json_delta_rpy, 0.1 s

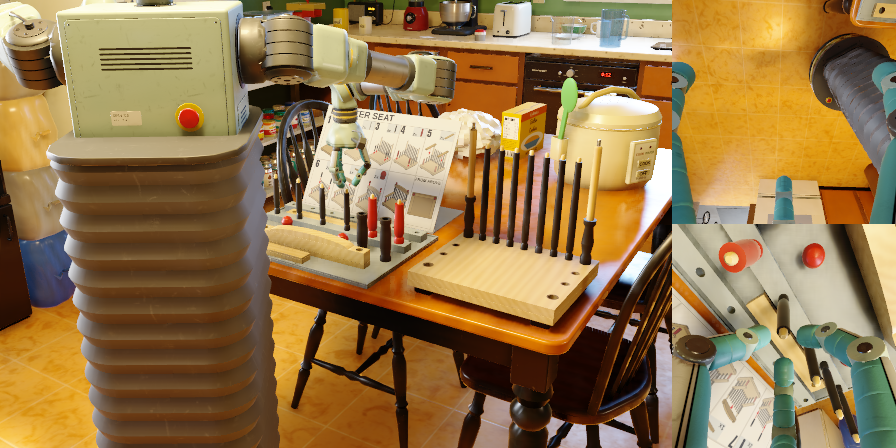R 472 -313 159, 0 0 -100, 9 100 0, 26, tips 0 -21 146, 18 10 146, -18 10 147. L 511 254 465, 0 0 -100, 0 -100 0, 142, tips 0 82 147, 71 -41 147, -71 -41 147. Base. Camera -1241 -329 712, 93 2 -36, 2 -100 -2

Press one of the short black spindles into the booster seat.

{"right": {"position": {"x": 0.0, "y": 0.2, "z": -4.5}}}
